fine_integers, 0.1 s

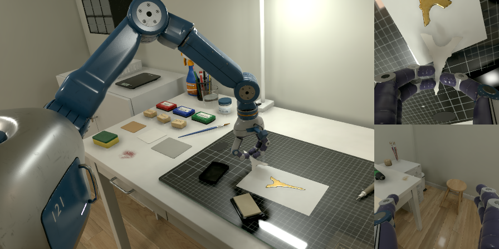R 595 -407 189, 91 -32 -27, -30 -95 10, 126, tips 0 -75 146, 12 74 147, -12 74 147. L 545 404 45, 3 3 -100, -93 -36 -4, 6, tips 0 13 129, 12 -10 131, -12 -8 131. Camera 421 -389 579, -7 89 -45, 99 1 -12
59526,-40683,18869,22978,-2719,17074,12610,0,-7488,14559,1151,7363,14674,-1151,7363,14674,54476,40403,4468,-25578,17575,-162,555,0,1335,12935,1152,-1037,13104,-1152,-822,13107

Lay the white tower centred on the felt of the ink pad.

59492,-40661,18864,22970,-2721,17073,12610,0,-7487,14560,1152,7360,14675,-1151,7360,14675,53150,35261,4645,-25479,18049,-208,218,0,1161,12859,1151,-854,13024,-1152,-651,13030
